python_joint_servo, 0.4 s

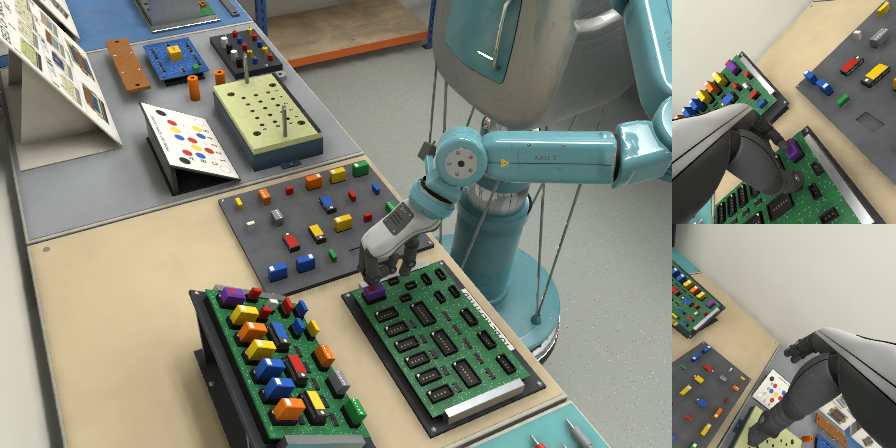R joints 123 2 -87 89 -101 92 -94, 466 69 393, 0 0 -100, 100 0 0, 96, tips 15 -12 123, 21 106 124, 4 106 125. L joints 41 62 -50 102 46 -59 40, 495 352 53, -11 0 -99, -99 -1 11, 20, tips 15 -22 124, 15 -70 125, 7 -43 74. Torso joints 331. Base. Camera 868 944 780, -32 -67 -67, -91 42 1
right.servo_j([2.139, 0.032, -1.523, 1.547, -1.757, 1.608, -1.634])
right.gripper.move(0.096)
right.move_thumb(0.015, -0.012, 0.123)
right.move_index(0.021, 0.106, 0.124)
right.move_middle(0.004, 0.106, 0.125)
left.servo_j([0.715, 1.077, -0.874, 1.783, 0.801, -1.030, 0.690])
left.gripper.move(0.020)
left.move_thumb(0.015, -0.022, 0.124)
left.move_index(0.015, -0.070, 0.125)
left.move_middle(0.007, -0.043, 0.074)
torso.move(0.331)
base.move(0.000, 0.000, 0.000)

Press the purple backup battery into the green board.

right.servo_j([2.140, 0.024, -1.524, 1.532, -1.756, 1.607, -1.642])
left.servo_j([0.651, 1.106, -0.911, 1.788, 0.686, -0.887, 0.773])
left.gripper.move(0.021)
left.move_index(0.015, -0.073, 0.125)
torso.move(0.329)
